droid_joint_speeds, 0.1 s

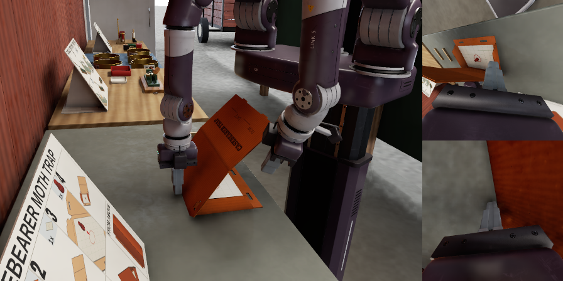R joints -10 52 41 84 -2 3 -51, 383 -132 20, -1 0 -100, -89 46 1, 0. L joints 3 49 10 128 -97 -28 43, 306 97 149, -14 -48 -87, 72 55 -42, 0. Torso joints 897. Base. Camera 890 527 498, -63 -67 -38, -74 67 4

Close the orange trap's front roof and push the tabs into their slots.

[-0.04, -0.04, 0.04, 0.03, -0.03, -0.04, 0.07, 1.00, -0.09, -0.36, -0.09, 0.18, -0.27, 0.04, -0.22, 1.00, 0.000, 0.000, 0.000, 0.00]
